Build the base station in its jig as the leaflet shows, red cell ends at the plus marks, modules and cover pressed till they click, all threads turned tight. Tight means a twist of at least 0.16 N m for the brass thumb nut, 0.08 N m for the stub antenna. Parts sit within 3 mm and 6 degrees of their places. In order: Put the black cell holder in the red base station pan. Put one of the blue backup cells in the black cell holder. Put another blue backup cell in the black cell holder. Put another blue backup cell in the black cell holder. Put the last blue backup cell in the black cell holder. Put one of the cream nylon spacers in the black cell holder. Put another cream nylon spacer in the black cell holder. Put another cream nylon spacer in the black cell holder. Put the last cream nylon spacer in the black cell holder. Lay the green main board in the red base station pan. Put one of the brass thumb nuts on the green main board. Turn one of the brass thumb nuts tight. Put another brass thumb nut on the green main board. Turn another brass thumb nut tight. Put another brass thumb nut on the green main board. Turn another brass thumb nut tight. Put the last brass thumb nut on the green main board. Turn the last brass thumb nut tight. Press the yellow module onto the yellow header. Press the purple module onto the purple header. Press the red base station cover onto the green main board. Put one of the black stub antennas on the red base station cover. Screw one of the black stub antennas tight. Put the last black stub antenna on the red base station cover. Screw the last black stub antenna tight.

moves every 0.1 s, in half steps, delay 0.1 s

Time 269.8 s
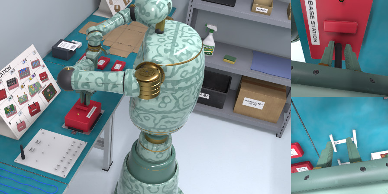C538 R453776661500600502471502404030e504708709 L449790600500600500403500525025e443704535

L501498498500382500500e499474512
L503500500500384500500
L502498501500384500500
L500498500500386500500
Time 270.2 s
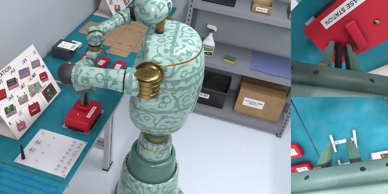C538 R453776661500600502471502404030e504708710 L449790600500600500415500448025e443700537

L501498498498386499500
L503500500498386499500
L502498501500396500500
L501498498500414500500e503476512
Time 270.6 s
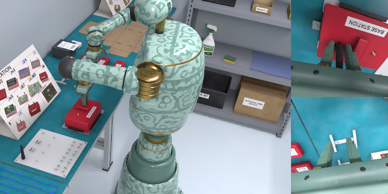C538 R453776661500600502471502404030e504708710 L449790600500600499486499401025e443695540

L501498498500436500500
L500500500500456500500
L502500501500478500500
L502500501500494500483
